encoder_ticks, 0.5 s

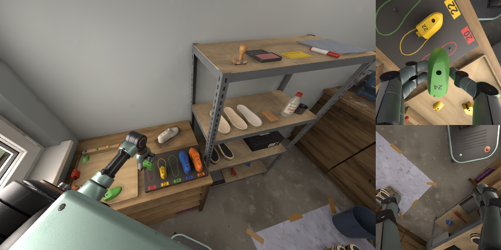R joints -45 8 132 0 -86 -76, 182 -280 937, 1 -10 -99, 15 98 -10, 126, tips 0 -75 146, 12 74 147, -12 74 147. L joints -4 30 101 30 -96 2, 400 383 959, 0 0 -100, -100 7 0, 32, tips 0 25 145, 12 -24 146, -12 -24 146. Torso joints 917. Base. Camera 127 30 1680, 65 24 -72, 35 -94 0
1536,2143,3545,2049,1067,1188,126,0,-75,146,12,74,147,-12,74,147,2005,2389,3199,2391,961,2067,32,0,25,145,12,-24,146,-12,-24,146,917,0,0,2048

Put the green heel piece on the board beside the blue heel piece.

1536,2141,3545,2048,1067,1187,126,0,-75,146,12,74,147,-12,74,147,2121,2101,3097,2104,926,1502,17,0,7,139,12,-9,141,-12,-9,142,917,0,0,2048
